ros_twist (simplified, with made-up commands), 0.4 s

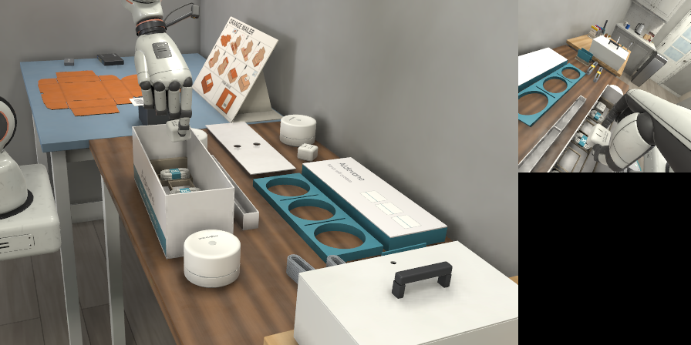R 463 40 202, 10 12 -99, 2 -99 -12, 24, tips 21 35 176, 21 97 178, 9 64 89, -15 61 79, -31 59 73. Base. Camera 119 -1203 655, 37 84 -41, 92 -38 5

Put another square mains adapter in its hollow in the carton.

twist: {linear: {x: 0.024, y: -0.143, z: -0.001}, angular: {x: 0.04, y: -0.03, z: -0.13}}
gripper: {position: 0.009}
thumb: {thumb_x: 0.000, thumb_y: 0.000, thumb_z: 0.000}
index: {index_x: 0.000, index_y: 0.000, index_z: 0.000}
middle: {middle_x: 0.000, middle_y: 0.000, middle_z: 0.000}
ring: {ring_x: 0.000, ring_y: 0.000, ring_z: 0.000}
little: {little_x: 0.000, little_y: 0.000, little_z: 0.000}
cmd_vel: {linear: {x: 0.000, y: 0.000}, angular: {z: 0.000}}
